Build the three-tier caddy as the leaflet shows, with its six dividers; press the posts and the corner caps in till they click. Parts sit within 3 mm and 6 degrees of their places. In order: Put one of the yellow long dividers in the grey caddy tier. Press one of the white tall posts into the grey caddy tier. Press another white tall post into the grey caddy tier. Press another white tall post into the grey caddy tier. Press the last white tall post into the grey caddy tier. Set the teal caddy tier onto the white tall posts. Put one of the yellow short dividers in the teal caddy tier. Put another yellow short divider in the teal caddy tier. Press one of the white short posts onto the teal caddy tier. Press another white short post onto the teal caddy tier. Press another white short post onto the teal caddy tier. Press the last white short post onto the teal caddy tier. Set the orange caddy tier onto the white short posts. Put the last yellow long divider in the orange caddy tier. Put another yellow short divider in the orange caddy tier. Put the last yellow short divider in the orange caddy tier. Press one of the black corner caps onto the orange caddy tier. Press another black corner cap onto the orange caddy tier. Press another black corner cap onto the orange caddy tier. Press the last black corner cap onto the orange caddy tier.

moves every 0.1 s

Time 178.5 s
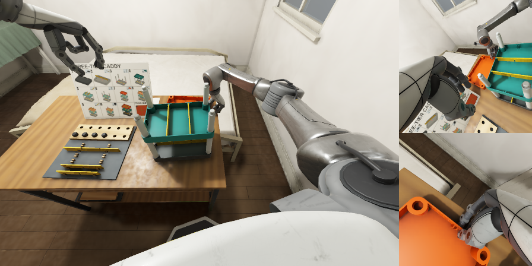C552 R519650413458591500591542501000t517539633i525555634m503555634r489545561e571577347 L422550351501600501443501418034t514475634i526424635m507424635r489457571e365495252 E483552

Rr499498504
Rr500498504
Ri498490495r500497502
Rr500497502
Rr500497502
hold
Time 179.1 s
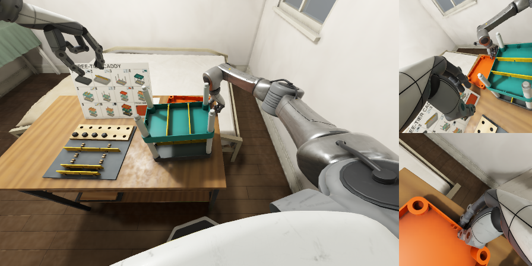C552 R519650413458591500591542501000t517539633i525556634m503555634r489539568e571577347 L422550351501600501443501418034t514475634i526424635m507424635r489457571e365495252 E483552

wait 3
R501488499
R501477499
R500465499e505490502
R499460498e505488502
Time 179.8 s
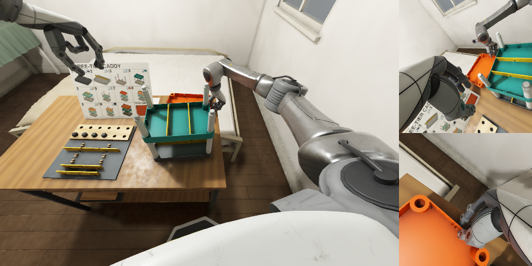C552 R519643413458591500591542500000t517540633i525557634m502555634r489539568e573574347 L422550350501600501443501418034t514475634i526424635m507424635r489457571e365495252 E483552

R500452498
R501447499
R500445499
R500446499
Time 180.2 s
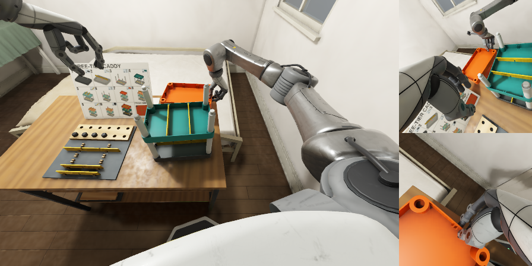C552 R519623413458591500591542500000t517540633i525557634m502555634r489539568e576565349 L422550350501600501443501418034t514475634i526424635m507424635r489457571e365495252 E483552

R500447499
R500446498e500469504
R500446498e499462504
R500445499e499456502 Le503498504
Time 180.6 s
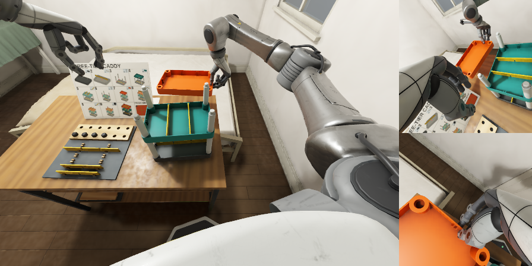C552 R519601412458591500591542501000t517540633i525557634m502555634r489539568e577551350 L422550350501600501443501418034t514475634i526424635m507424635r489457571e365495252 E483552

R500446499e496453501
R500446498e497456498
R501447495e497459497 L500500498
R500448491e499458494
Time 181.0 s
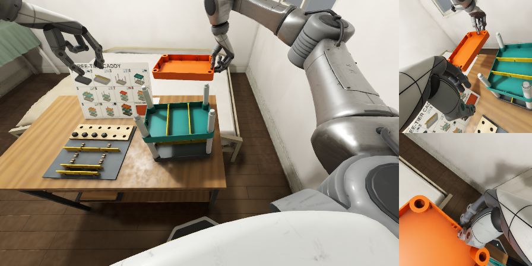C552 R519580412458591500591542500000t517540633i525557634m502555634r489539568e576533350 L422550350501600501443501418034t514475634i526424635m507424635r489457571e365495252 E483552

R500454479500498502500e506459491
R498463467500497502500e514463487
R498477456500496502500e521475487
R498489450500496501500
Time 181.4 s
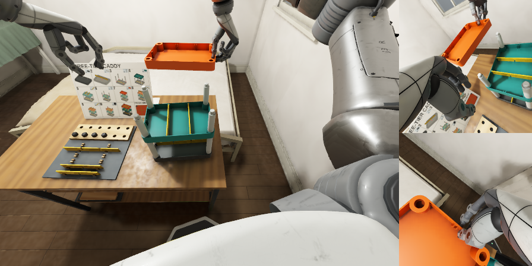C552 R518566400457591499590543503000t517540633i525557634m502555634r489539568e582517345 L422550350501600501443501418034t514475634i526424635m507424635r489457571e365495252 E483552

R497498448500495501500
R497501448499495502500
R497502448499495502500
R497502448499496501500
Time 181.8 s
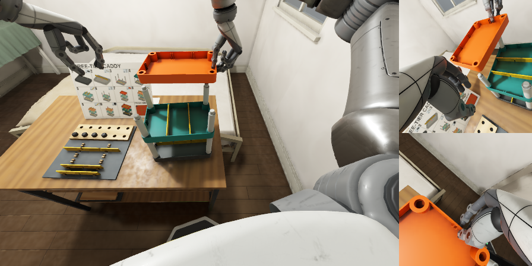C552 R517566379458591497590542509000t517540633i525557634m502555634r489539568e591516340 L422550351501600500443501418034t514475634i526424635m507424635r489457571e365495252 E483552

R496502447499496501500
R496502448499495502500
R497501453499495502500
R498501462499496502500
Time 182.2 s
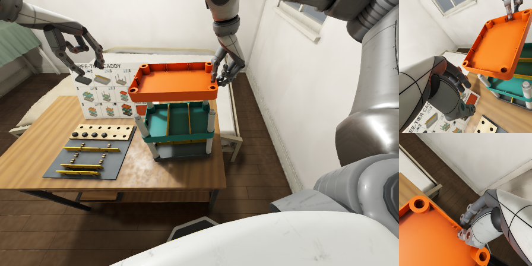C552 R515567359458591494590542515000t517540633i525557634m502555634r489539568e595515338 L422550351501600501443501418034t514475634i526424635m507424635r489457571e365495252 E483552

R499501477
R499500491
R500499498
hold
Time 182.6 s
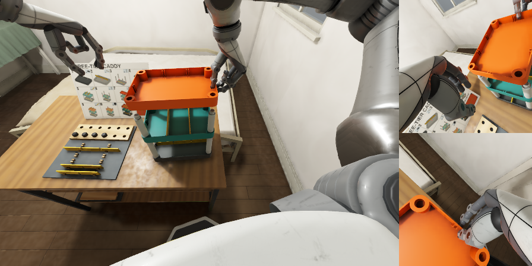C552 R515568353458591493589542516000t517540633i525557634m502555634r489539568e596515338 L422550351501600501443501418034t514475634i526424635m507424635r489457571e365495252 E483552

hold
R500498498500500502500
hold
R499499498
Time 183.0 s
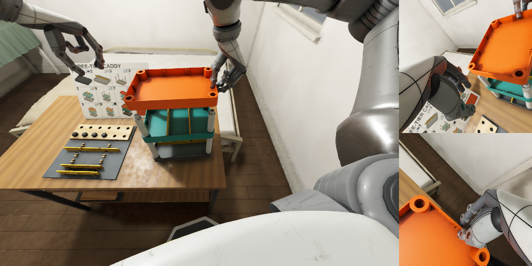C552 R515568353458590493589543516000t517540633i525557634m502555634r489539568e596515338 L422550351501600501443501418034t514475634i526424635m507424635r489457571e365495252 E483552

R499499498500500502500
hold
hold
hold
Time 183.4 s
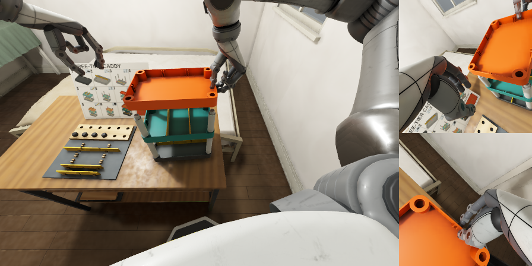C552 R514568353458590492589543516000t517540633i525557634m502555634r489539568e595515338 L422550351501600501443501418034t514475634i526424635m507424635r489457571e365495252 E483552

R502505499502498503500
R502511500503497504500e505505498
R502514501502497504500e505505498
R502512501502498503500
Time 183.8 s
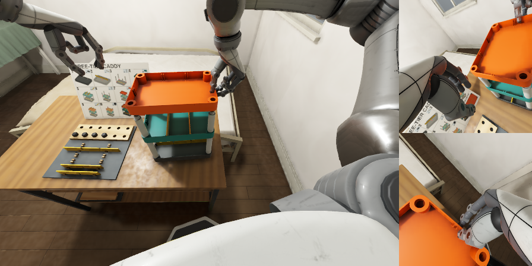C552 R515573354456589493587545520000t517540633i525557634m502555634r489539568e597516338 L422550351501600501443501418034t514475634i526424635m507424635r489457571e365495252 E483552

R501510500
R500508499501499502500
R500508498
R501508498
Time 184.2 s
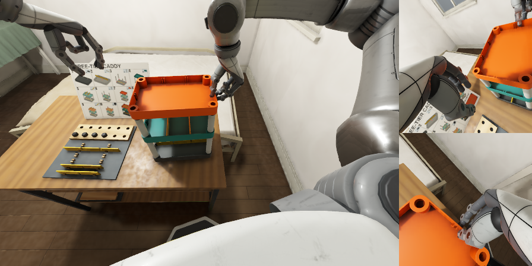C552 R515577354456589493587545521000t517540633i525557634m502555634r489539568e598518338 L422550351501600501443501418034t514475634i526424635m507424635r489457571e365495252 E483552

R501505499
hold
hold
R500499499500500501500
hold
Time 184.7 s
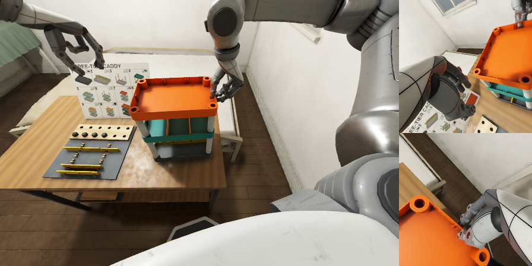C552 R515578354456590493587544521000t517540633i525557634m502555634r489539568e598519338 L422550351501600501443501418034t514475634i526424635m507424635r489457571e365495252 E483552

hold
R500500499500500500500t504521492i498492497m502490495r500498502 L492512498500498500500t500498500i500502500m500501500
Rt501507498i499497499m501497498r500499501 L484526496500495500500t501495500i500505500m500505500
Rt500499500i500501500m500501500r500501499 L476538495501493500500t501492500i500508500m500508500
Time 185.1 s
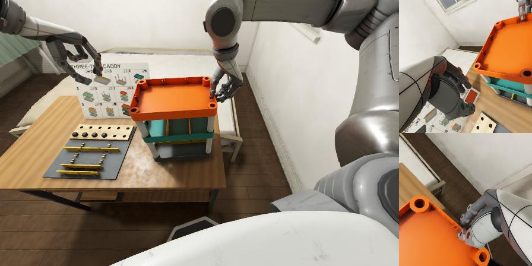C552 R515578354457590493587544521001t517539634i525557634m502554634r489538569e597519339 L417557350501600500447501415028t515472634i526428635m507427635r489457571e363497251 E483552

L473543495502492500500t501495500i500505500m500505500
Ri500501500m500502501r500501499 L472546494502491499500t501496500i500505500m500505500e489517492
R500498498t500500499i500501500m500502500 L472547494501491499500t501496500i500504500m500504500
R500486498t500498499i501505500m500506500r500500501 L473546494502491499500t500496499i499503499m500502499
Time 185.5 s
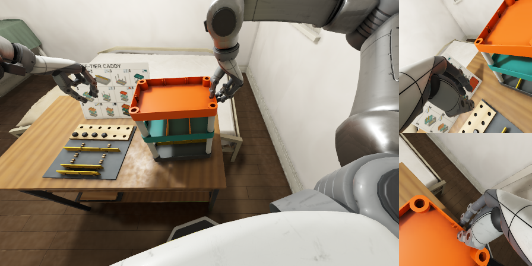C552 R515578354456590493587544521005t516537633i525559635m502557634r489539568e598519339 L406577349501600502458503409015t516466634i526434635m507434635r489457571e358504247 E483552

R501473499500499500500t499494500i501509500m501510500r500501502 L472547494502491500500t501484495i499508497m500507497r500499498
R504470498501493498500t499494501i501509501m502509501r500503503 L472546494502491500500t500499500i500500501m500501500r500499500
R508477496501486496500t499497501i500505501m503506501 L472546494502491500500t500494499i500503500m500503500r500500499
R515484495502482495500t500501501 L472546495502491500500t500489496i499506498m500506498r500500497
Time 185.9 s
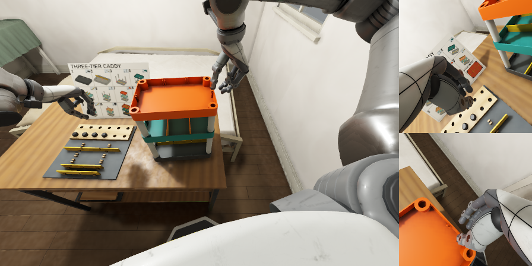C552 R517567353461591489585541533020t515531634i526568635m505567635r489542571e598515337 L394596347501600505470505405004t517458633i525438635m507437634r489456570e354514244 E483552

R520488494502481495500m502502500r501501501 L472546495502492500500t499505501i500498500m500498501r500500501
R523490493502481495500t500501500 L473546495502492500500r500500502
R524491492503481495500m501501501 L473546495502491500500
R524492491503481495500 L473546495502491499500
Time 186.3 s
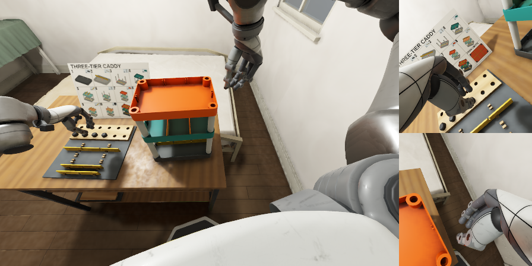C552 R527564350471594483575534557019t516533634i526568635m506569635r490543571e605513332 L382615345501600506481507402012t516464634i525435635m507435635r489456571e349527242 E483552

R524492491503481495500 L472546495502491500500
R525492491503481495500 L472546495502491500500
R525492491504481496500e522496478 L474545496502491500500e497538497
R525492491504481496500e524495475 L478539496502493500500e498534498
